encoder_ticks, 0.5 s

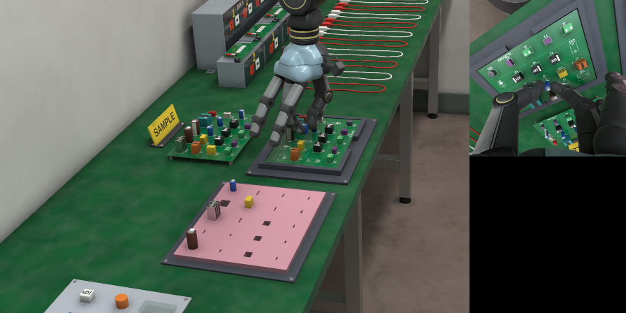R joints 5 32 5 123 0 24 -71, 601 12 49, 2 5 -100, 33 94 5, 8, tips 0 -17 176, 30 111 168, 0 15 179, -30 111 167. Torso joints 474. Camera -109 1329 736, 50 -74 -45, -85 -52 -9
2103,2411,2110,3446,2047,2325,1243,8,0,-17,176,30,111,168,0,15,179,-30,111,167,474

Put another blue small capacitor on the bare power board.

2104,2426,2110,3446,2044,2310,1240,0,0,-14,174,30,111,167,0,9,177,-30,111,167,474
